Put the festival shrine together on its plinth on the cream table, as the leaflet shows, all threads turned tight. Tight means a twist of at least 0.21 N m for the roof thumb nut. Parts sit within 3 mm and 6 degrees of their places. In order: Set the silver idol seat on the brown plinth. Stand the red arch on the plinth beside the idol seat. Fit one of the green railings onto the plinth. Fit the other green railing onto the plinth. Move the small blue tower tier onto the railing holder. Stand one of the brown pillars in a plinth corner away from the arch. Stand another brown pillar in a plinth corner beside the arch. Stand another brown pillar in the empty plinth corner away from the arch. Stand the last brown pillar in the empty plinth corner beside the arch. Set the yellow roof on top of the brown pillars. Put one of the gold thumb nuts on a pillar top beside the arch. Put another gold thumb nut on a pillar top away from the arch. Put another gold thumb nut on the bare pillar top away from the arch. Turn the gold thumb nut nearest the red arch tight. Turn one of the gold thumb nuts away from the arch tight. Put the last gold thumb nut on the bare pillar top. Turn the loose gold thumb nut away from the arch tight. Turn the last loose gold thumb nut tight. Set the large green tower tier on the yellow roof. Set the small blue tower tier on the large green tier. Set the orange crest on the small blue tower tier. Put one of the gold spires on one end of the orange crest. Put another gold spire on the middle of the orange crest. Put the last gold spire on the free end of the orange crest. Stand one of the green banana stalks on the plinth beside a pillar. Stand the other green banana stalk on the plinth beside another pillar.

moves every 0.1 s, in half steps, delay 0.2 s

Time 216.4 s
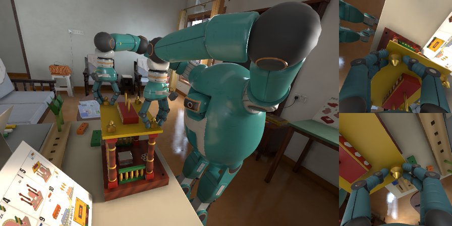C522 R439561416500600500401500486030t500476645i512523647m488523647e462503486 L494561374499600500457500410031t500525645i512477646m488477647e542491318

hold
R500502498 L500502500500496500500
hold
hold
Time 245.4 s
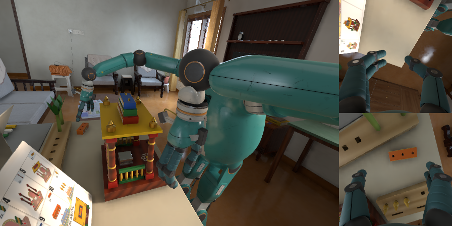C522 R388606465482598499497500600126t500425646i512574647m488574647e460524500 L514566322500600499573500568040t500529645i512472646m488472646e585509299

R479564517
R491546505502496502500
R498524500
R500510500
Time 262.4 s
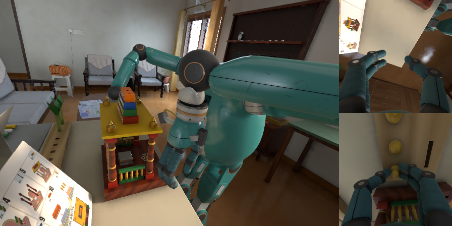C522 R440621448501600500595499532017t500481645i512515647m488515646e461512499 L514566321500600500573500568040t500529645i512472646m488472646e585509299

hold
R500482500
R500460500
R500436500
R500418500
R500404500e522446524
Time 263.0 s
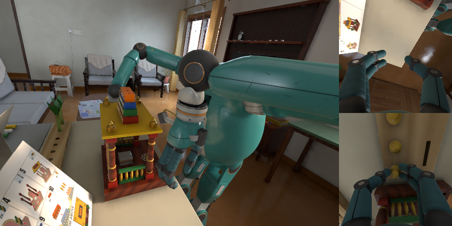C522 R439615448501600500595499532016t500481645i512515647m488514646e462507501 L514566321500600500573500568040t500529645i512472646m488472646e585509299

R502396500e525446522
R500394500e527448523
R500394500
R500396500
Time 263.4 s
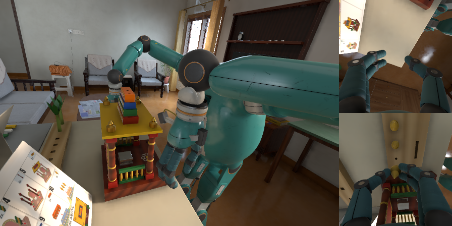C522 R439591448501600500595499532016t500481645i512515647m488514646e468496507 L514566321500600500573500568040t500529645i512472646m488472646e585509299

R500394500
R500394500
R502394500e525462508
R503396496500498500500e524462502
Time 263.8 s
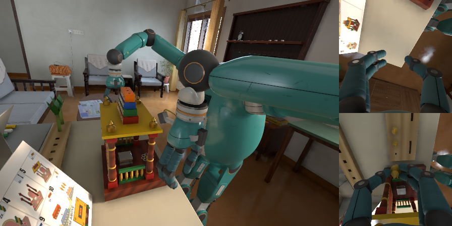C522 R439571448501600500595499532016t500481645i512515647m488514646e473488511 L514566321500600500573500568040t500529645i512472646m488472646e585509299

R506398489500496500500
R512402474500494500500
R520412455500492500500
R529428434502490500500
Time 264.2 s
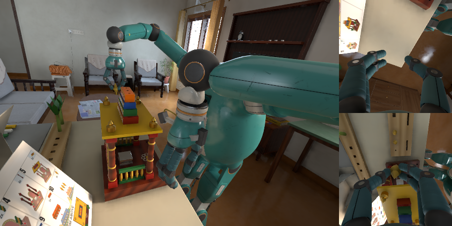C522 R441546446501600500594500535016t500481645i512515647m488514646e478480510 L514566322500600500573500568040t500529645i512472646m488472646e585509299

R537446421502488500500
R543456412500486500500e506472428
R543464412500484498500e508476426
R543466408500484500500e507482422
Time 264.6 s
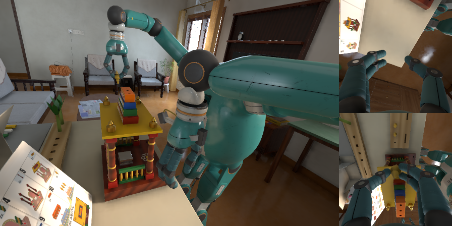C522 R447534432500600500591500542016t500481645i512515647m488514646e479474498 L514566321500600500573500568040t500529645i512472646m488472646e585509299

R543468410498484500500e511484423
R543466410498486500500
R543472410500486500500
R543468408500488500500
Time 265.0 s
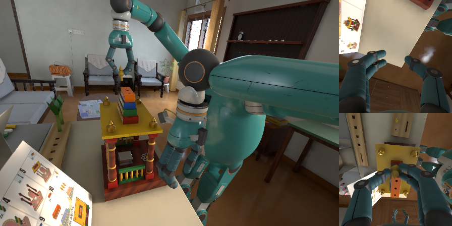C522 R457526412501600500585499552016t500481645i512515647m488514646e481471480 L514566321500600499573500568040t500529645i512472646m488472646e585509299

R543478410500490500500
R537504421498494500500
R528528438498496500500
R514538466
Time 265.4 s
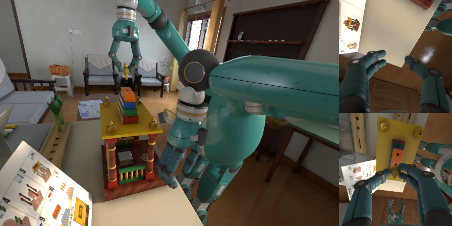C522 R466521393501600501581499559016t500481645i512515647m488514646e485471463 L514566321500600499573500568040t500529645i512472646m488472646e585509299

R504532488500498500500
R500520500
R500510502
hold
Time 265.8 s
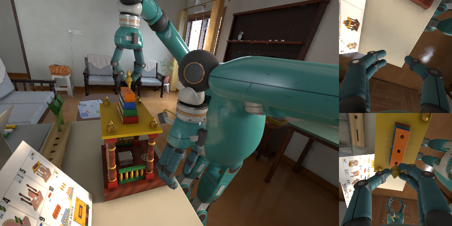C522 R469528386501600501580499561016t500481645i512515647m488514646e485474459 L514566321500600500573500568040t500529645i512472646m488472646e585509299

hold
hold
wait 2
R502504500497500504500
R504510501497500506500
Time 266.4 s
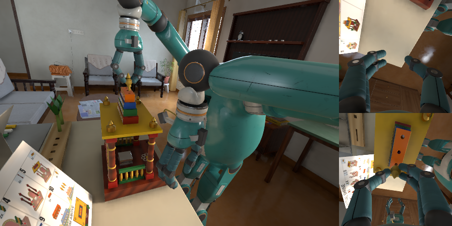C522 R469529387501600500580499560016t500481645i512515647m488514646e485474459 L514566321500600500573500568040t500529645i512472646m488472646e585509299

R502512502
R500512502500500502500
R500512500
R500514500
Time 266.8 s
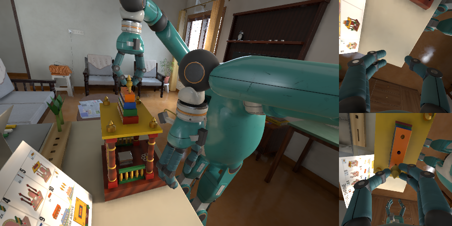C522 R469531387498600499580502560016t500481645i512515647m488514646e484473461 L514566321500600500573500568040t500529645i512472646m488472646e585509299

R500518500
R500520500
R500514500
hold
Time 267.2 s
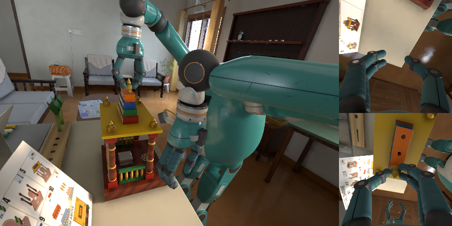C522 R469535387498600499580502560016t500481645i512515647m488514646e483474461 L514566321500600500573500568040t500529645i512472646m488472646e585509299

R500502500
hold
Rt500503499i500497499m500498500
Rt500501500i500499500m500499500
